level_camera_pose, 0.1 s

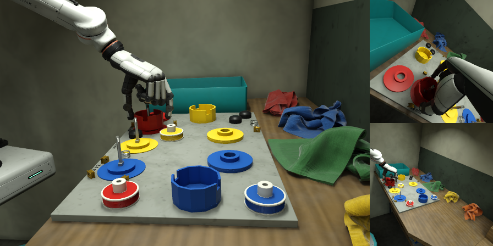R -119 230 837, 0 100 -1, 100 0 -9, 62, tips 22 9 177, 21 123 178, 9 62 103, -14 58 90, -31 57 79. Base. Camera 1095, -2 30 95, 100 5 0
R470558459500600499600500491062t500500500i500500500m500500500r500500500l500500500 B500500500

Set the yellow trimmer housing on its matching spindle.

R471552460500600499600500491065t500498500i500502500m500500502r500500503l500500502
